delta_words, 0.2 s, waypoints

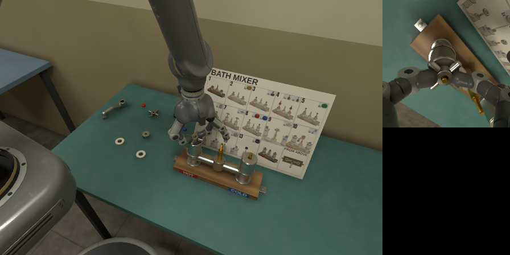R 21 516 476, 7 100 4, 93 -7 37, 18, tips 0 -24 158, 30 95 176, 0 17 160, -30 95 177. Camera 661, 1 70 71, 100 -1 0

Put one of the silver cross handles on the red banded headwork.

R down 2 tipaway 0 close 14t500505497i500500500m500492496r500500500
